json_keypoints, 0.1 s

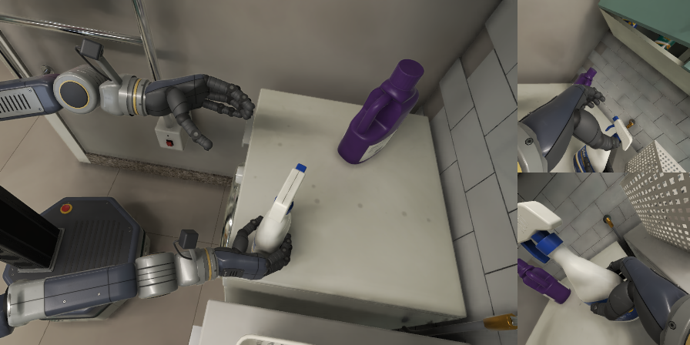R 727 -193 101, 60 75 -27, 78 -62 1, 50, tips 16 12 124, 21 77 125, 4 78 125, -13 79 121, -28 78 109. L 632 -89 318, 72 -68 -16, -69 -71 -10, 80, tips 15 1 124, 21 -94 126, 4 -94 125, -13 -94 122, -28 -96 107. Camera 635 -408 697, 10 51 -85, 100 -5 9
{"right": {"points": [655.0, -283.1, 132.9, 699.6, -171.0, 100.3, 754.3, -214.4, 100.8], "thumb": [16.0, 12.5, 124.5], "index": [20.9, 76.9, 125.1], "middle": [3.7, 77.8, 125.1], "ring": [-12.7, 78.8, 121.4], "little": [-28.2, 78.2, 108.8]}, "left": {"points": [546.2, -8.1, 337.1, 597.9, -124.7, 312.4, 667.0, -53.6, 322.8], "thumb": [15.3, 0.6, 124.2], "index": [21.4, -94.0, 125.7], "middle": [3.9, -94.3, 125.2], "ring": [-12.5, -94.4, 121.9], "little": [-28.1, -95.8, 106.7]}}

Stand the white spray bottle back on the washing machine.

{"right": {"points": [654.8, -288.2, 124.4, 704.7, -180.5, 92.0, 747.9, -214.4, 92.1], "thumb": [20.3, 62.5, 106.4], "index": [20.1, 52.5, 119.1], "middle": [3.9, 64.3, 121.8], "ring": [-12.5, 73.2, 120.8], "little": [-27.9, 74.4, 108.9]}, "left": {"points": [543.7, -5.7, 337.8, 595.4, -122.5, 313.5, 664.7, -51.1, 324.0], "thumb": [15.5, 1.2, 124.3], "index": [21.5, -94.0, 125.6], "middle": [3.9, -94.1, 125.2], "ring": [-12.5, -94.6, 121.9], "little": [-28.0, -95.8, 106.9]}}
